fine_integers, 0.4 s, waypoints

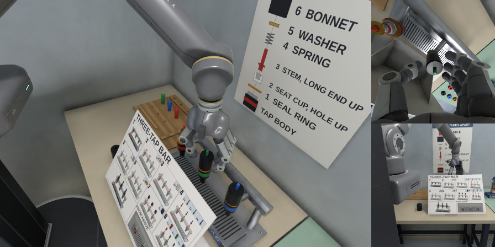R 665 -186 217, 6 -4 -100, 81 -58 7, 52, tips 0 -39 176, 30 36 178, 0 37 178, -30 36 178. Camera 473 -584 703, 22 73 -65, 97 -24 6
66452,-18640,21665,27356,14114,485,5216,0,-3879,17561,3034,3646,17796,0,3667,17788,-3034,3590,17770

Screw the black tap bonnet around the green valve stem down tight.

66449,-18647,21649,27381,14073,483,2187,0,-2776,17516,3034,2505,17804,0,2587,17772,-3034,2538,17776
